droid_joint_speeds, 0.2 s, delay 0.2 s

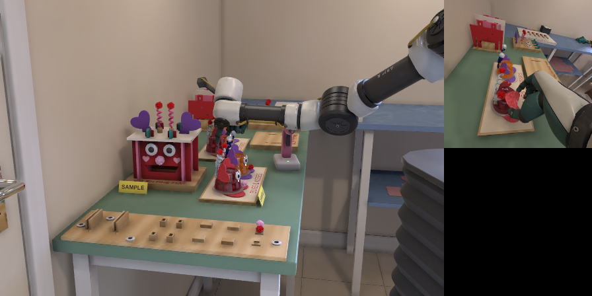R joints 30 45 52 -9 -82 117, 394 -759 70, 25 -34 -90, -67 -74 9, 27, tips 15 18 125, 15 76 126, 6 44 73, -9 40 65, -22 39 59. Torso joints 360. Base. Camera 625 687 434, -15 -95 -27, -99 15 0

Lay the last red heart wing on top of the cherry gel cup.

[0.00, 0.00, 0.00, 0.00, 0.00, 0.00, 0.64, 0.000, -0.027, 0.000, 0.000, 0.027, 0.000, 0.000, 0.000, 0.000, 0.000, 0.000, 0.000, 0.000, 0.000, 0.000, 0.000, 0.000, 0.000, 0.00]
